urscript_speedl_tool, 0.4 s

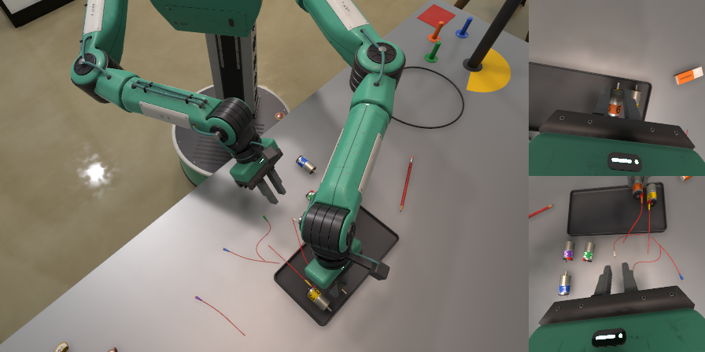R 26 729 379, 45 82 -35, -60 -1 -80, 20. L 153 762 184, 23 95 -23, -71 0 -71, 24. Camera 814, 0 86 51, 100 0 0

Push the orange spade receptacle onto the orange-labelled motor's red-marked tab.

speedl(in_tool([-0.001, -0.001, 0.000, 0.00, 0.00, 0.00]), a=5) # right
rq_move(208) # right
speedl(in_tool([-0.015, 0.002, 0.046, 0.00, 0.00, 0.00]), a=5) # left
rq_move(255) # left
